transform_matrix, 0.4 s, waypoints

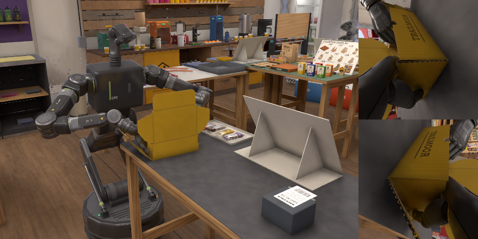R 557 -67 24, 71 -3 -71, 8 100 5, 0, tips 11 37 124, 21 50 126, 4 52 124, -12 55 121, -29 50 109. L 563 160 31, 65 -6 -76, 8 100 -1, 4, tips 12 -41 122, 21 -60 124, 4 -61 124, -13 -61 121, -27 -62 109. Base. Camera 1795 -678 643, -80 50 -32, 53 84 -2
right matrix: -0.701 0.084 0.708 0.557 0.093 0.995 -0.027 -0.067 -0.707 0.047 -0.706 0.024; gripper: 0.000; thumb: 0.011 0.037 0.124; index: 0.021 0.050 0.126; middle: 0.004 0.052 0.124; ring: -0.012 0.055 0.121; little: -0.029 0.050 0.109
left matrix: -0.759 0.080 0.646 0.563 0.053 0.997 -0.060 0.160 -0.649 -0.011 -0.761 0.031; gripper: 0.004; thumb: 0.012 -0.041 0.122; index: 0.021 -0.060 0.124; middle: 0.004 -0.061 0.124; ring: -0.013 -0.061 0.121; little: -0.027 -0.062 0.109
base: 0.000 0.000 0.000

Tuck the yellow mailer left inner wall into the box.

right matrix: -0.696 0.087 0.713 0.558 0.091 0.995 -0.033 -0.068 -0.713 0.042 -0.700 0.013; thumb: 0.016 0.048 0.121; index: 0.020 0.043 0.123; middle: 0.004 0.050 0.124; little: -0.028 0.049 0.109
left matrix: -0.766 0.088 0.637 0.564 0.057 0.996 -0.070 0.160 -0.641 -0.017 -0.768 0.030; gripper: 0.003; thumb: 0.015 -0.044 0.122; index: 0.020 -0.063 0.124; middle: 0.005 -0.062 0.125; ring: -0.013 -0.060 0.121; little: -0.027 -0.063 0.109
